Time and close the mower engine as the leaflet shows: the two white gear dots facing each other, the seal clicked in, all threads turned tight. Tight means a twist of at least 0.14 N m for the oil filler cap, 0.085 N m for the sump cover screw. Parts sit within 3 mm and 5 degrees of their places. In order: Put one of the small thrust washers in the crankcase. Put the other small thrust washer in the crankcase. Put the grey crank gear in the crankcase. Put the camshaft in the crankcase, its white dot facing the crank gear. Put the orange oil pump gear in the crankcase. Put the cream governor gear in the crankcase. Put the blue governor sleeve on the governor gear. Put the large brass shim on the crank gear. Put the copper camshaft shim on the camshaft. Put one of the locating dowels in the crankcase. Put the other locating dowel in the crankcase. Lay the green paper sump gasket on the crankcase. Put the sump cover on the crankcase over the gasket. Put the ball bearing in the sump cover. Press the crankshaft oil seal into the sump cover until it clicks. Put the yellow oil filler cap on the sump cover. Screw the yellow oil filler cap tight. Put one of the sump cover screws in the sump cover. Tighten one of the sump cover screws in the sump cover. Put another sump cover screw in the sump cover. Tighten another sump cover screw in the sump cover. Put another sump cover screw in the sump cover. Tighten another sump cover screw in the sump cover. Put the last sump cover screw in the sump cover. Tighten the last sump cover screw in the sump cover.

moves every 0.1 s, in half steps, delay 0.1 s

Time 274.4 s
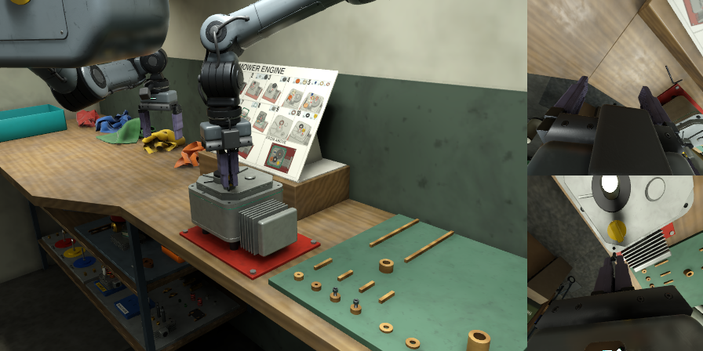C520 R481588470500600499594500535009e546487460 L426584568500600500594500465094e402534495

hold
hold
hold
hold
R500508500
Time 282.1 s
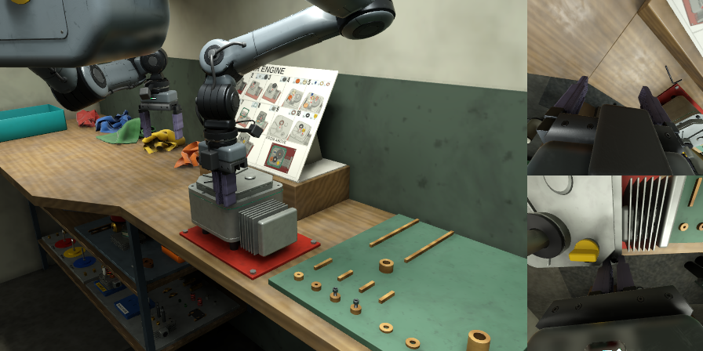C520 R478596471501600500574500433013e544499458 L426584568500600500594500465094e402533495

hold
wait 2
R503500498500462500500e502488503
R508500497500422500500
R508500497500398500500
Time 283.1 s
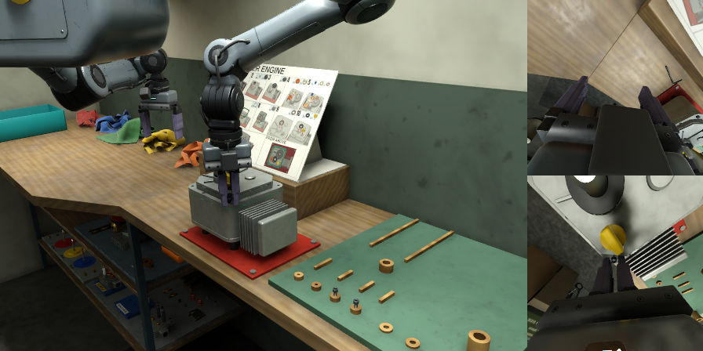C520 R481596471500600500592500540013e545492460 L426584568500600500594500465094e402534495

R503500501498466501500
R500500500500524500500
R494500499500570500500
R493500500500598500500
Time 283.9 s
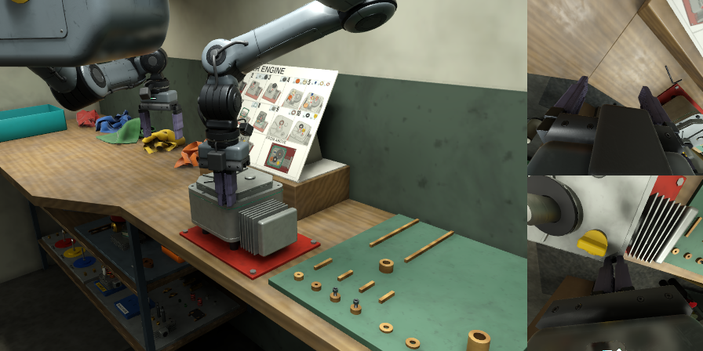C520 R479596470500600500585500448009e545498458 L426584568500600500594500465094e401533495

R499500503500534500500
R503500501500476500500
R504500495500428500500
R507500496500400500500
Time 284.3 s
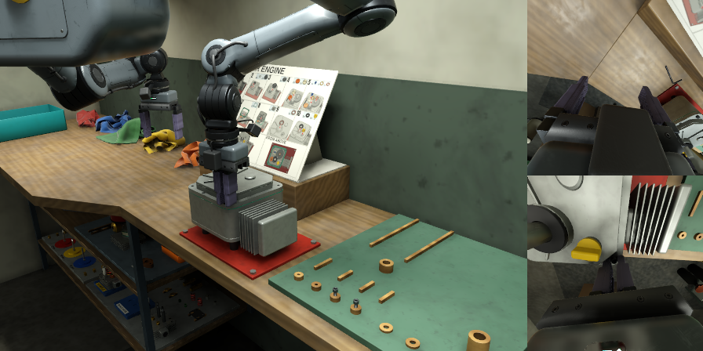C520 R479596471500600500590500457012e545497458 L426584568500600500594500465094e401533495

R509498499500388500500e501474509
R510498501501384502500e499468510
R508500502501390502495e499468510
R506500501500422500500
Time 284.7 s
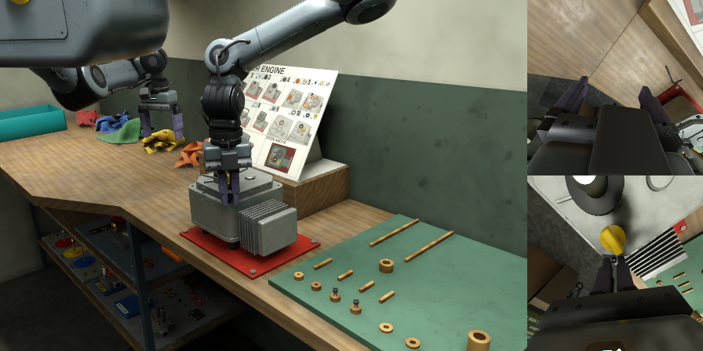C520 R481596470499600500592501540012e545491460 L426584568500600500594500465094e402533495

R503500501500466500500
R497500499500524500500
R494500499500570500496
R493500500500598500500
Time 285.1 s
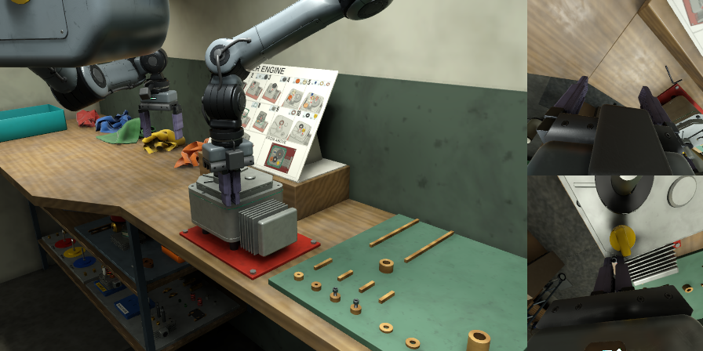C520 R481596470500600500595500530009e545492460 L426584568500600500594500465094e402533495

R491500501500612500500
R492500503500618500500
R492500506500610500510e497522495
R495500503500578500504e497510499
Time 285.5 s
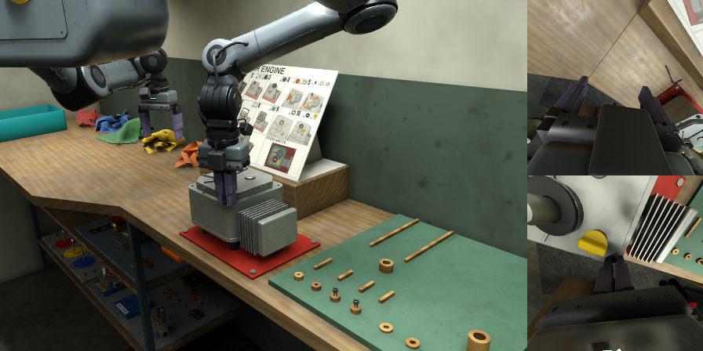C520 R479596471500600500586500448009e545498458 L426584568500600500594500465094e402533495

R498500504500534500500
R503500501500478500500
R506500498500430500500
R508500497500400500500
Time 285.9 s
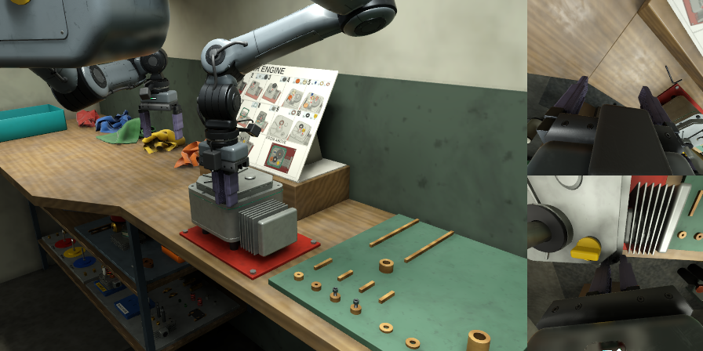C520 R479596471500600500590500457013e545497458 L426584568500600500594500465094e402534495

R508500497500386500500
R509500499500384500500e501472509
R508500502500390500494e498470511
R507500503500422500500
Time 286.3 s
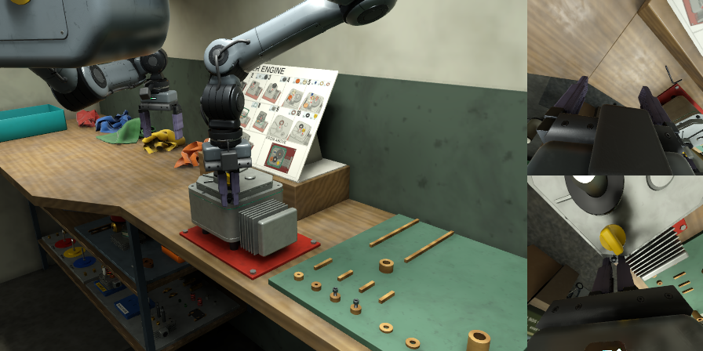C520 R481596471500600500592500539009e545492460 L426584568500600500594500465094e402533495

R504500502500466500500
R500500500500522500500
R496500498500570500497
R493500497500600500497
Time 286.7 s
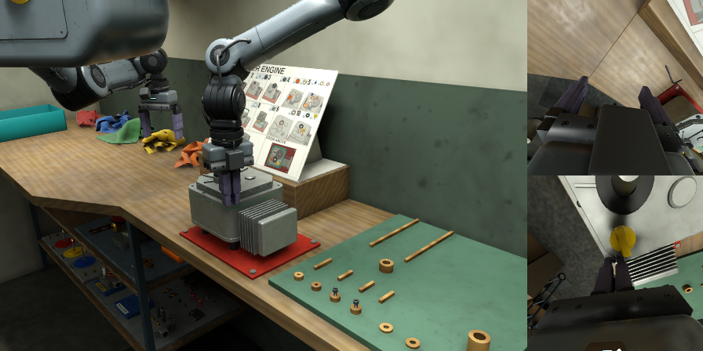C520 R481596470500600500595500530009e545493459 L426584568500600500594500465094e401533495

R493500500500612500497e500522493
R492500503500616500497
R492500503500612500504
R495500503500578500500
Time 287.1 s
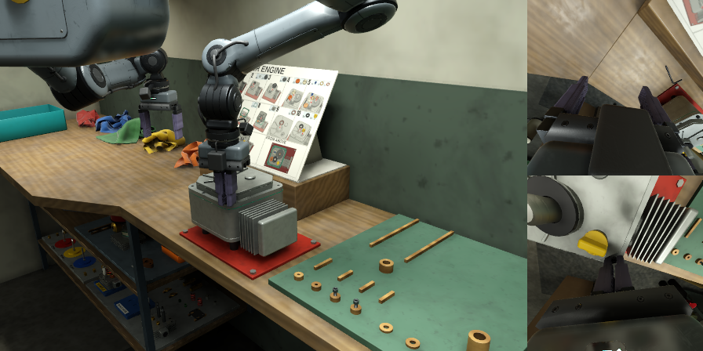C520 R479596471500600500586500448009e545498458 L426584568500600500594500465094e401533495

R497500502500540500500
R498500501500516500500
hold
hold
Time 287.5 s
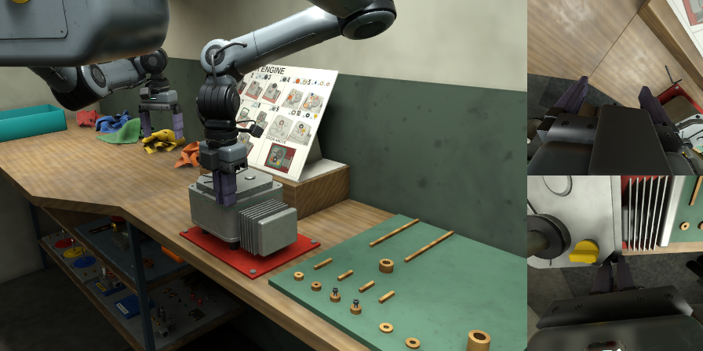C520 R478596471500600500574500433013e545499457 L426584568500600500594500465094e401533495

R500500500500500500500
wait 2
R503500498500462500500
R507498496500420500500e503476508
R508498497500398500500
R509500499500388500500
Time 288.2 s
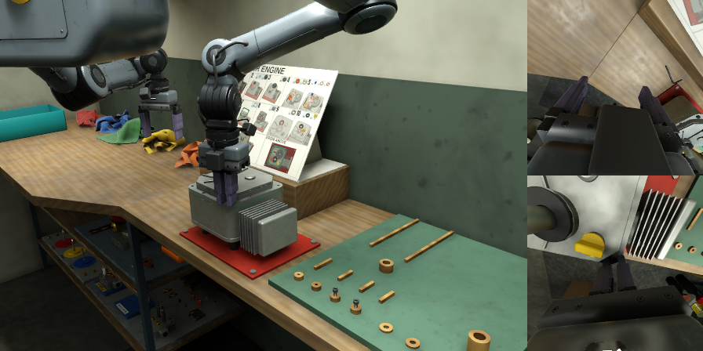C520 R479596470500600500597500477013e545496459 L426584568500600500594500465094e402533495

R510500501500384500500
R510500501500390500494
R506500501500422500500
R501500502500466500500
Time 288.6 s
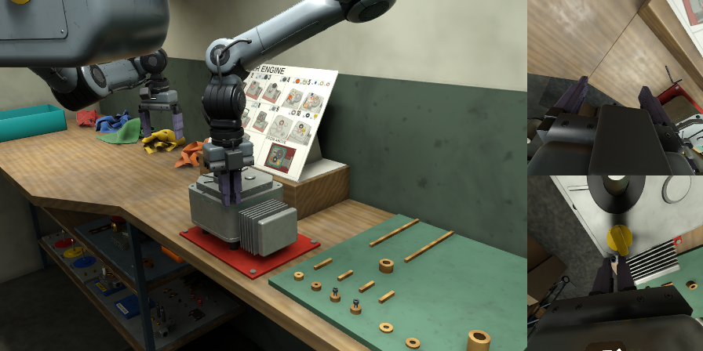C520 R481596471500600500587500550013e545491460 L426584568500600500594500465094e402533495

R497500499500522500500e498502501
R496500498500570500500
R493500497500600500500
R493500500498614501500e500520493
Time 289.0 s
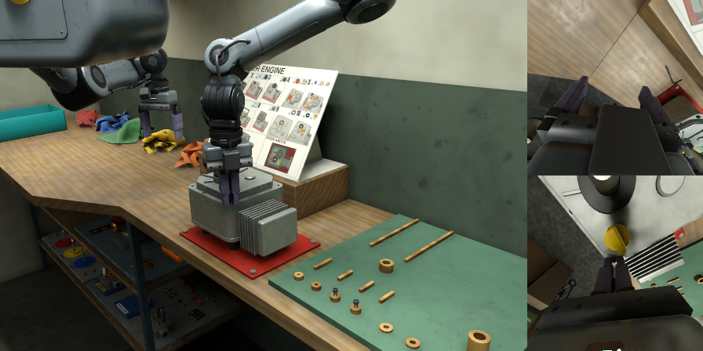C520 R480596470500600500599500510009e545494459 L426584568500600500594500465094e402534495

R491500501498616501497
R492500503500610500503
R495500503500578500500
R498500501500534500500
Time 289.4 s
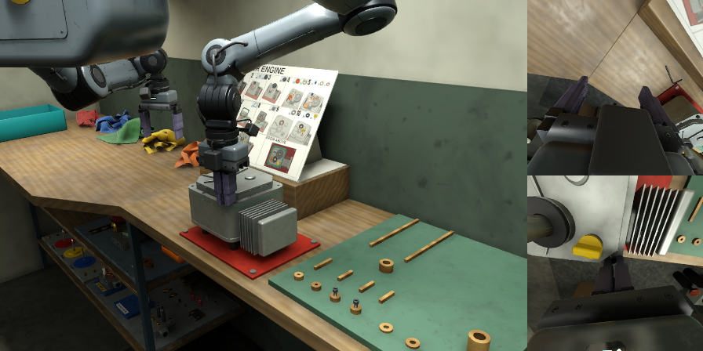C520 R478596471500600500579500439012e545498458 L426584568500600500594500465094e402533495

R502500499500478500500
R503500498500430500500
R508500497500400500500
R511500498500388500500e501472509
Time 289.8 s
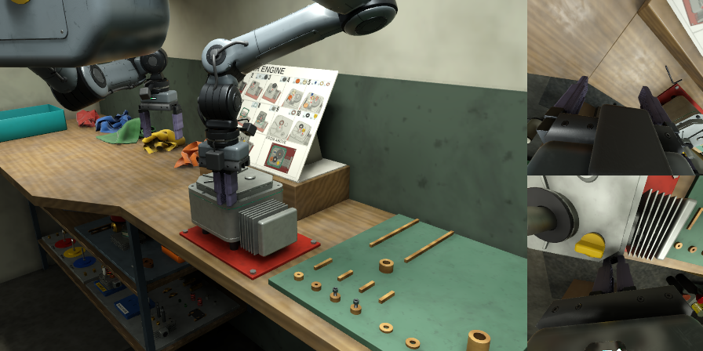C520 R479596470500600500597500477012e545496458 L426584568500600500594500465094e402533495

R510500501500384500500e499466513
R508498502500390500495
R506498501500422500500
R503500501500466500500
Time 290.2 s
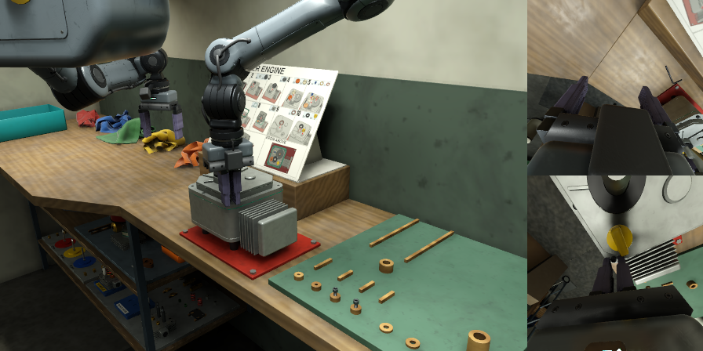C520 R481596471500600500587500550012e545491460 L426584568500600500594500465094e402533495

R497500499500522500500
R494500499500570500500
R493500500500600500497
R491500501500612500500
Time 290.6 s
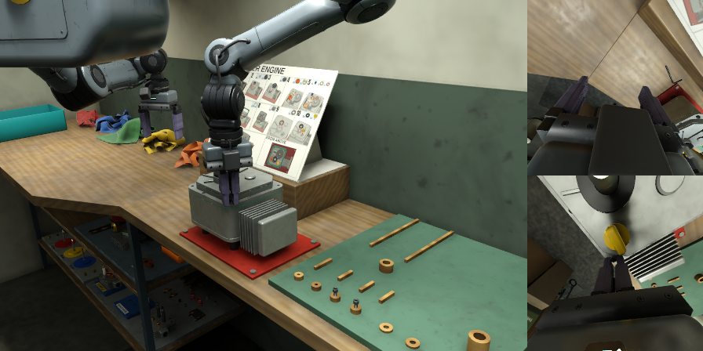C520 R480596470500600500600500510009e545494459 L426584568500600500594500465094e402533495

R491500504500616500497e500522493
R492500506500610500504e501518494
R496500505500578500500e499514496
R499500503500534500500
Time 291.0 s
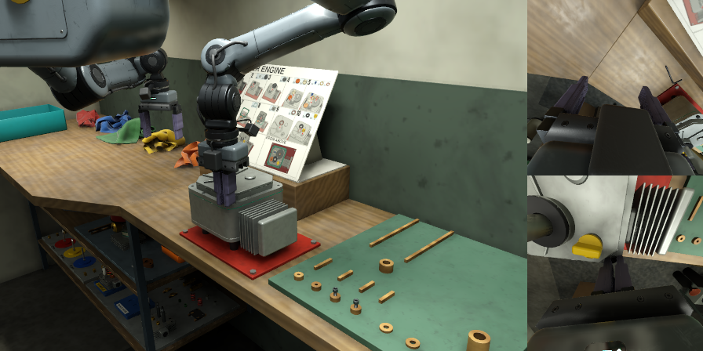C520 R478596471500600500579500439009e545498458 L426584568500600500594500465094e402533495

R503500501500478500500
R507500500500430500500
R508500497500400500500
R509500496500386500500e501472509
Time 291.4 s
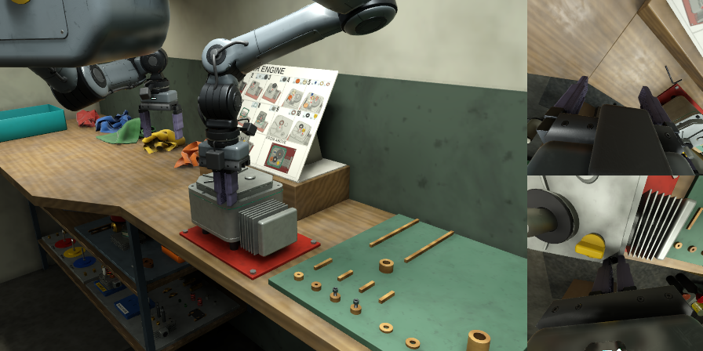C520 R480596471500600500597500476013e545496458 L426584568500600500594500465094e402533495

R509500499501384502500e499468510
R509500503501390502494
R506500501500422500500
R503500501500464500500
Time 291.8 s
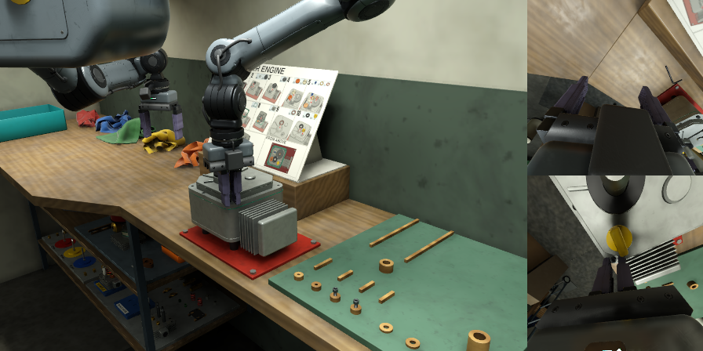C520 R481596471500600500587500550013e545491460 L426584568500600500594500465094e402533495

R497500499500522500500
R496500498500572500500
R493500500500600500500
R491500501500612500497
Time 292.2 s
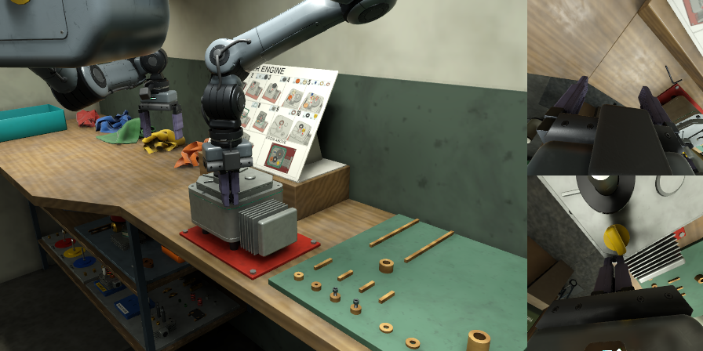C520 R480596470500600500599501510009e546494459 L426584568500600500594500465094e402533495

R492500503500616500500e498522494
R493500504500610500504e499516496
R495500503500578500500
R498500504500542500500
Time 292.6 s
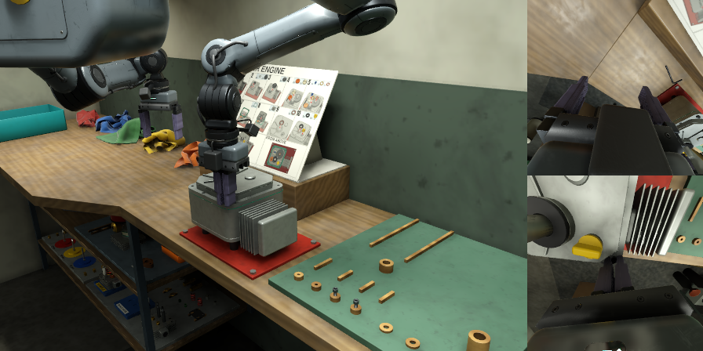C520 R478596471500600500579500439008e545498458 L426584568500600500594500465094e402533495

R499500503500516500500
hold
hold
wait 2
R503500498500462500500
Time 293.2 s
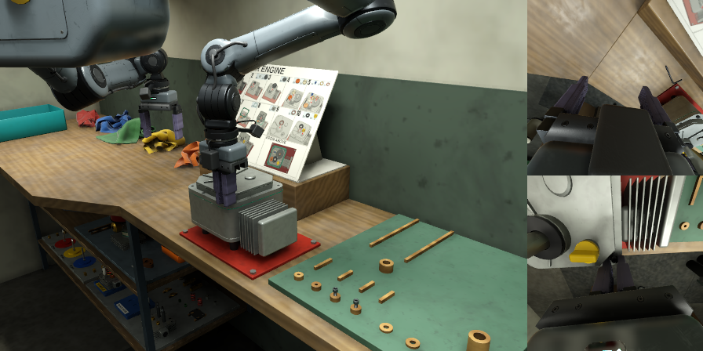C520 R478596471500600500574500433012e545499458 L426584568500600500594500465094e402533495

R505500497500422500500
R507500496500398500500
R508498497500388500500e501472509
R510500501500384500500e502468511
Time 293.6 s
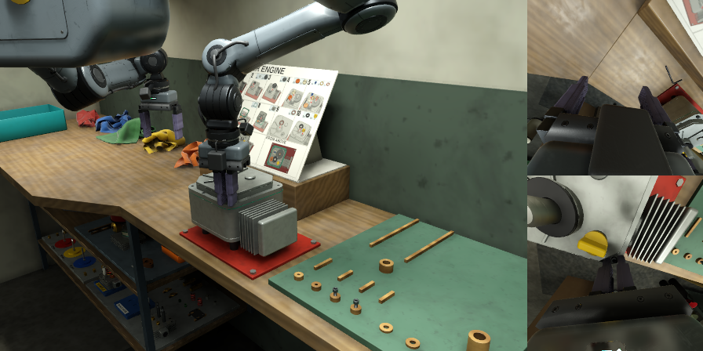C520 R480596470500600500599500487013e545495459 L426584568500600500594500465094e401533495

R509500503500390500494e499472510
R507500500500422500500
R503500501500466500500
R497500499500522500500
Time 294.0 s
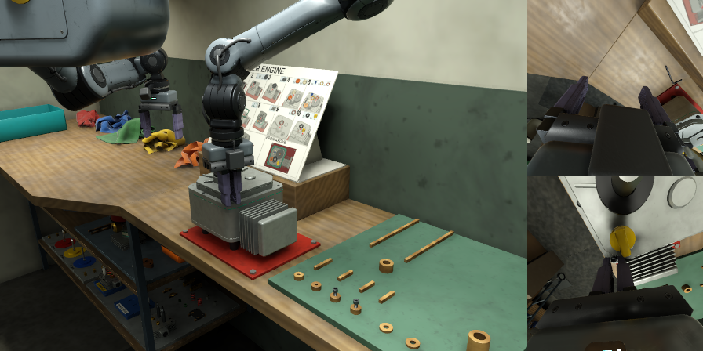C520 R481596471500600500585500552013e545491460 L426584568500600500594500465094e401533495

R494500499500570500500
R493500500500600500500
R491500501500612500500
R491500504500616500497e500524493
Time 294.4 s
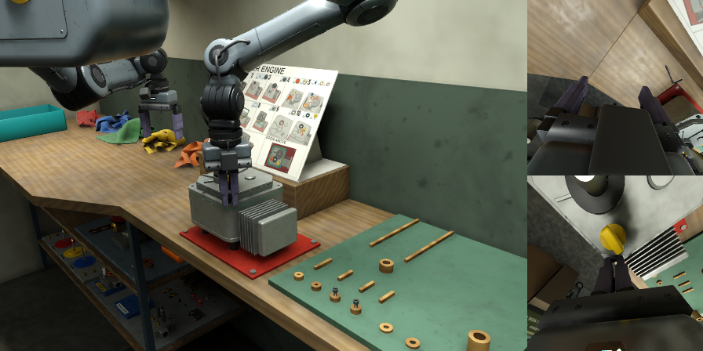C520 R480596470500600500600500499009e545496458 L426584568500600500594500465094e401533495

R492500506500612500504e499518496
R494498506500578500500e498514497
R498498504500534500500e499506498
R503498501501478502500
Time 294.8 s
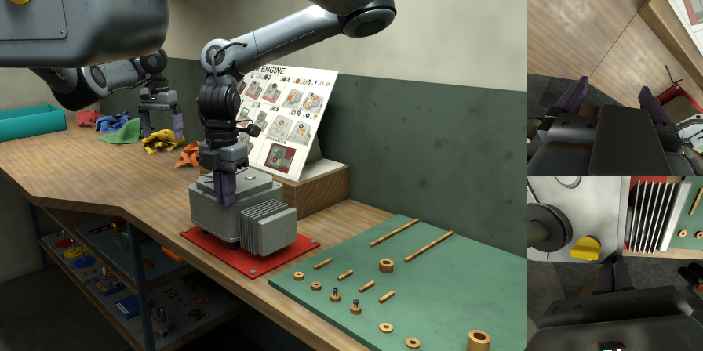C520 R478596471500600500577500437012e545499458 L426584568500600500594500465094e402533495

R507500496500428500500
R508502494500400500500e501474509
R508500497500388500500
R510500501500384500500
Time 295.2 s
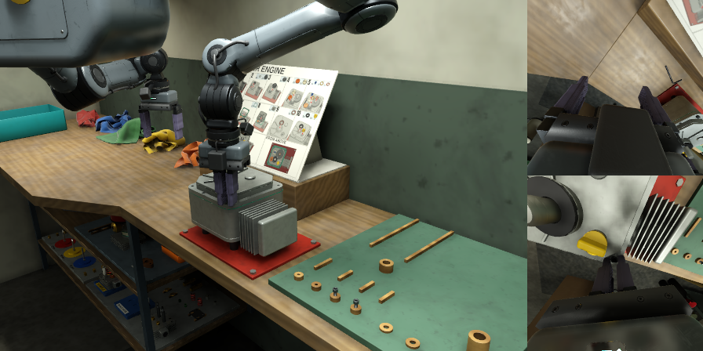C520 R480596470500600500599500487013e545494459 L426584568500600500594500465094e401533495

R508500502500390500494
R507500503500422500500
R501500502500466500500
R497500499500522500500
